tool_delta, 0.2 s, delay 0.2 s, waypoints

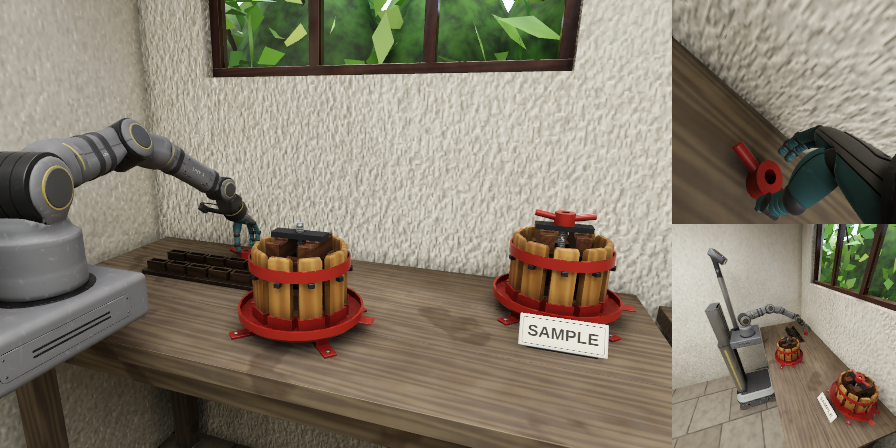R -262 403 1268, 0 100 0, 48 0 88, 54, tips 13 6 105, 20 73 106, 6 73 106. Base. Camera 444, 0 26 97, 100 0 0

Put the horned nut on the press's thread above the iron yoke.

R500500522501500499486t500508500i500493500m500490500 B500500500
